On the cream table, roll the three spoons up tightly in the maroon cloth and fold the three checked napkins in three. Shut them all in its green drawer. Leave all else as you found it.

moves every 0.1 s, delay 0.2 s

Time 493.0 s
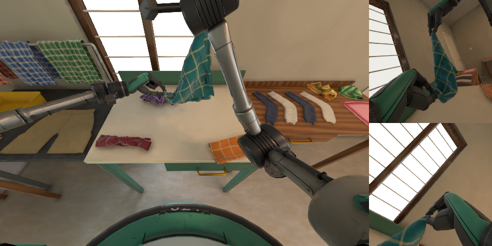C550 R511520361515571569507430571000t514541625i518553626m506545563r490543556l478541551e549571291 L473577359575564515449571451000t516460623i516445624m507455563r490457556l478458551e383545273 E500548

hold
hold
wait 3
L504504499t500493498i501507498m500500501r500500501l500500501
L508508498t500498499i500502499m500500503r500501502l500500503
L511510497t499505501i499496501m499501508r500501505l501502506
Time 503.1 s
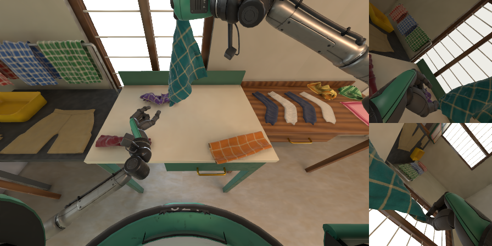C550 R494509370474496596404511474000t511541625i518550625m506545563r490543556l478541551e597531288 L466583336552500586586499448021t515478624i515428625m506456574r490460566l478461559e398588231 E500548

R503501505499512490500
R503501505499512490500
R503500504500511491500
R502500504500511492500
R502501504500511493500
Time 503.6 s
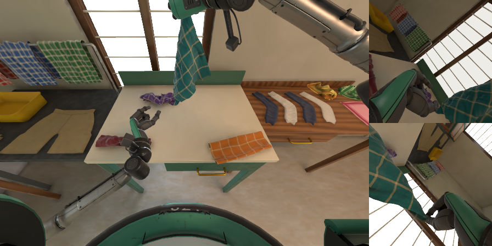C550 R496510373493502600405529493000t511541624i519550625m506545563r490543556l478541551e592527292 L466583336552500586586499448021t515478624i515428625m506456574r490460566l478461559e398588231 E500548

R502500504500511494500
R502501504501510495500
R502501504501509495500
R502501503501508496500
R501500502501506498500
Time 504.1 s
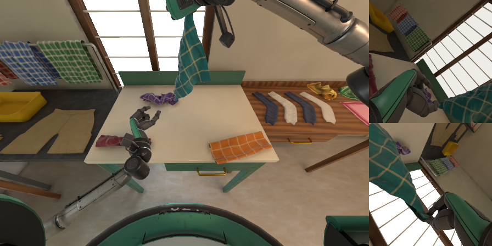C550 R498510375512501599409540510000t511541624i519550625m506545563r490543556l478541551e587523295 L466583336552500586586499448021t515478624i515428625m506456574r490460566l478461559e398588231 E500548

hold
hold
hold
hold
hold
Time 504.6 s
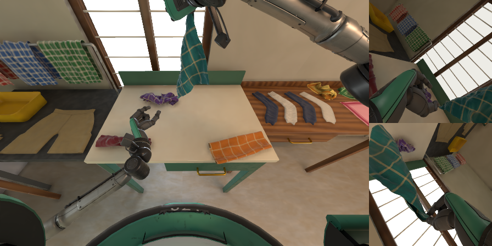C550 R499510376519500598411542517000t511541624i519550625m506545563r490543556l478541551e584522296 L466583336552500586586499448021t515478624i515428625m506456574r490460566l478461559e398588231 E500548

hold
hold
hold
hold
hold
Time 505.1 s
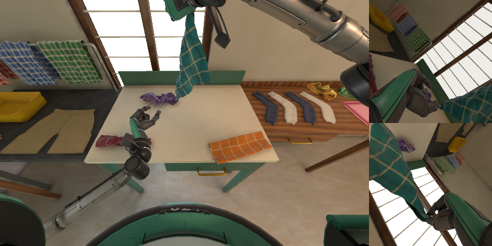C550 R499510376518500598411542517000t511541624i519550625m506545563r490543556l478541551e584522296 L466583336552500586586499448021t515478624i515428625m506456574r490460566l478461559e398588231 E500548

hold
hold
hold
hold
hold
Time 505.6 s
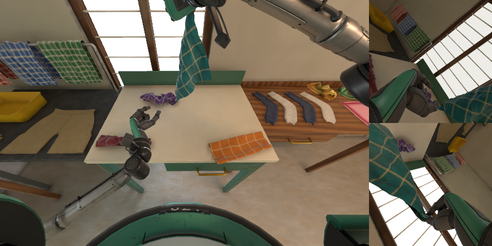C550 R499510376518500598411542517000t511541624i519550625m506545563r490543556l478541551e584522296 L466583336552500586586499448021t515478624i515428625m506456574r490460566l478461559e398588231 E500548

hold
hold
hold
hold
hold
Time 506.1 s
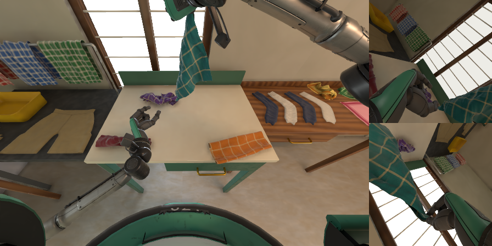C550 R499510376518500598411542517000t511541624i519550625m506545563r490543556l478541551e584522296 L466583336552500586586499448021t515478624i515428625m506456574r490460566l478461559e398588231 E500548

hold
hold
hold
hold
hold
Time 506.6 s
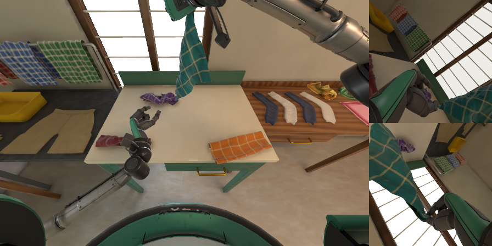C550 R499510376518500598411542517000t511541624i519550625m506545563r490543556l478541551e584522296 L466583336552500586586499448021t515478624i515428625m506456574r490460566l478461559e398588231 E500548

R499501502500503500500 L505499500500498500500
R498502503500507500500 L509498501500496500500
R497502504500509500500 L513497502500495500500
R497502505501510501500 L515497502500494500500t500501500
R497502506501512501500 L517497502500494500500
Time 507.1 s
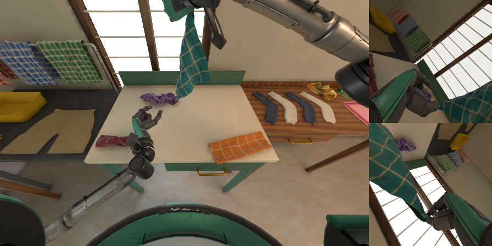C550 R498511377524500597412542522000t511541624i519550625m506545563r490543556l478541551e582522297 L468582337549500587587499451021t515478624i515428625m506456574r490460566l478461559e401591231 E500548

R497503507501513501500 L519496502500494500500i500499500
R496504507500514501500 L520496503500493500500
R496505508500515501500 L520496503500492500500t501501500
R496504508501515501500 L521496503500492500500
R496504508501515501500 L521495503500493500500i500499500
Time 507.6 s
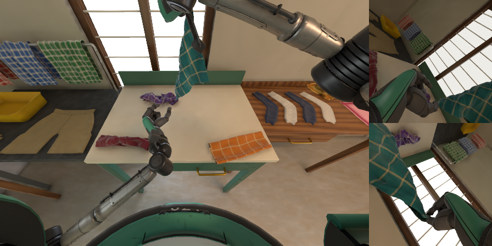C550 R498513380545500589418541541000t511542624i519551625m506545563r490543556l478541551e572521301 L477581338538500592592499462022t514479624i515427625m506456574r490460566l478461559e415598234 E500548

R496504508501515501500 L522495503500493500500
R496504508501515501500 L521495502500493500500t500501500e531504513
R496503508501514500500 L521496502501493500500
R497503507500513500500 L519496503500493500500
R497503507500512501500 L518496503500494500500
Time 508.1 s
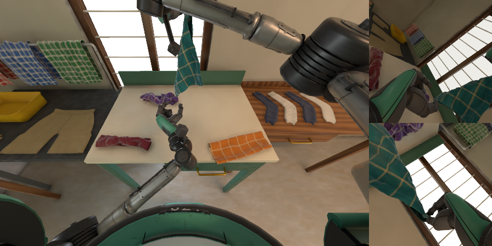C550 R497515384567500574432539562000t511542624i519551625m506545563r490543556l478541551e557520303 L487578339526500597597500474024t515480624i515426625m506456574r490460566l478461559e433601239 E500548

R498503506501511501500 L516496502500494500500
R498502505501510500500e477495497 L514498501500495501500
R498502505500508500500e478492497 L512498501500496500500
R498501503500505500500e487494497 L507498501500498500500
hold
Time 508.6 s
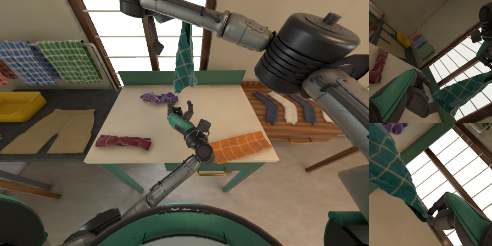C550 R496516387581499559445538575000t511542624i519551625m506545563r490543556l478541551e543518303 L495577341516500599599501484024t515480624i515426625m506456574r490460566l478461559e446601244 E500548

hold
hold
hold
hold
hold
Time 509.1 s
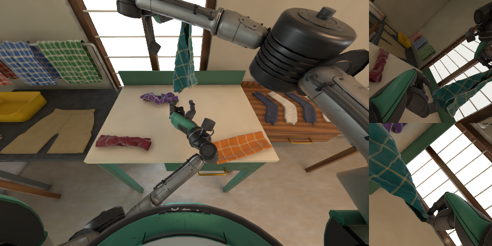C550 R496516387582499557448538576000t511542624i519551625m506545563r490543556l478541551e539517302 L496576341514500599599500486024t515480624i515426625m506456574r490460566l478461559e449601245 E500548

hold
hold
hold
hold
hold
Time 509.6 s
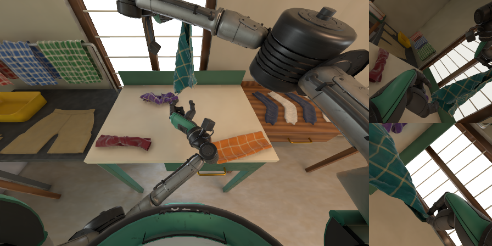C550 R496516387582500557447538576000t511542624i519551625m506545563r490543556l478541551e540517302 L496576341515500599599500485024t515480624i515426625m506456574r490460566l478461559e449601245 E500548

hold
hold
hold
hold
hold
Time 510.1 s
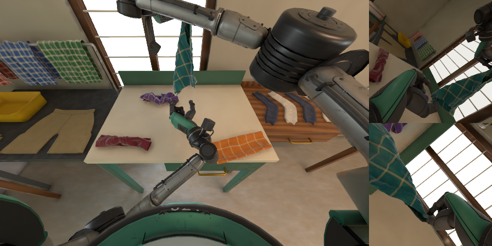C550 R496516387582500557447538576000t511542624i519551625m506545563r490543556l478541551e540517302 L496576341515500599599500485024t515480624i515426625m506456574r490460566l478461559e449601245 E500548

hold
L506498504500499500500t500497500i500503500e503497512
L512497508500498500500t500493499i500507499m500500498r500500498l500500498e507494522
L517495513500497500500t500499500i500501500m500501500r499500500l501500500e511491529
L518495515t500495499i500504499m500500499r500500499e513489529
L517495518499497500500t500501501i500500501m500500501r500500501l500500501e514487530
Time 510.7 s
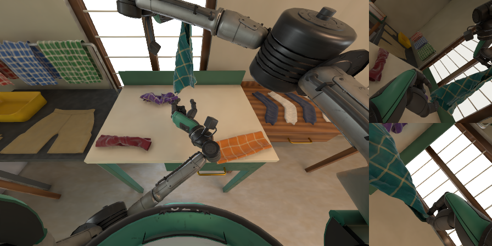C550 R496516387582499557447538576000t511542624i519551625m506545563r490543556l478541551e540517302 L498576343513499599599500487020t515478624i515429625m506456574r490460565l478461559e450600249 E500548

L516495520499497500500t500498500i500502500e515485530
L512496522500496500500t500501501i500500501r500500501e514483529
L509497523500496500500t500497500i500503500e511482528
L506497523500496500500t500493499i500507499m500500498r500499498l501499498e509482526
L503498522499497500500t500499500i500502500m500500501r500499500l501500500e506483524
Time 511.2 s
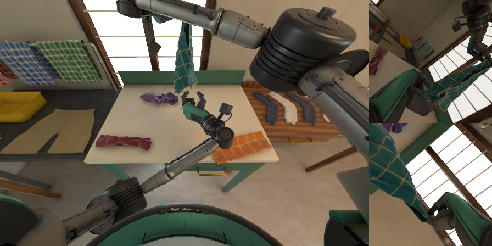C550 R496516387582500557447538576000t511542624i519551625m506545563r490543556l478541551e540517302 L506574352507500600600500493017t515475624i515431625m506456574r490460566l478461559e457593264 E500548

L501498520499497500500i500498500m500500501r500500501e504484521
L499499517e502486518
L499499510500499500500t500502500l500500501e501491511
hold
hold
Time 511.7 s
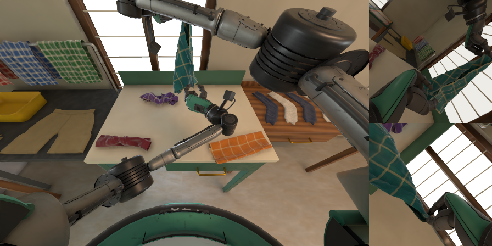C550 R496517387582500557447538576000t511542624i519551625m506545563r490543556l478541551e540517302 L507573362501500600600500499014t515473624i515433625m506457574r490460566l479461559e460584276 E500548

hold
hold
Lt500498500i499501500
Lt500497500i500503500r500500499
Lt500499500i500501500
